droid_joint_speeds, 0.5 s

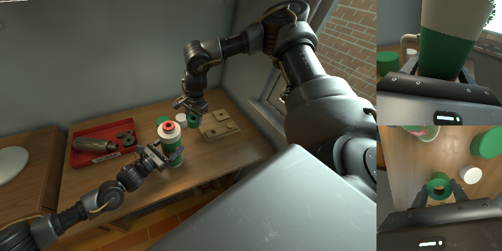R joints 105 42 -118 110 -69 5 -129, 494 -309 153, 0 0 -100, 97 26 1, 54. L joints 47 13 -96 93 16 0 -132, 451 -183 130, 24 -97 1, -97 -24 0, 82. Torso joints 746. Base. Camera 115 -42 658, 55 -35 -76, -54 -84 0

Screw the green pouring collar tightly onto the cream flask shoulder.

[0.52, -0.15, 0.02, 0.36, -0.04, 0.40, -0.10, 0.60, 0.00, 0.00, 0.00, 0.00, 0.00, 0.00, 0.00, 0.34, -0.002, 0.000, 0.000, 0.000]
